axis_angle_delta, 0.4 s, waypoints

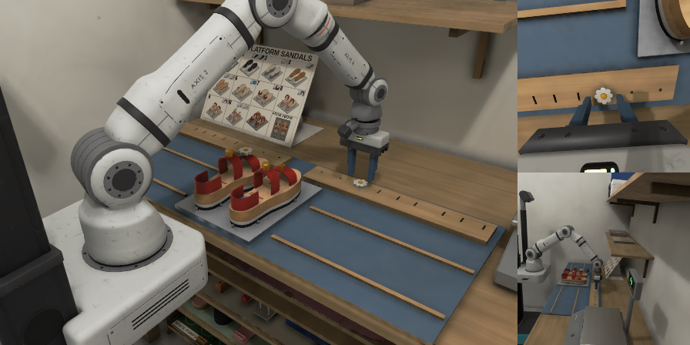R 645 -184 818, 0 1 -100, 4 100 0, 46. Base. Camera -320 -633 1390, 68 56 -48, 62 -78 -3

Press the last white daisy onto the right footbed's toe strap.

position: 0.0 -0.1 -0.3; rotation: -0.65 -0.75 -0.09 0.2
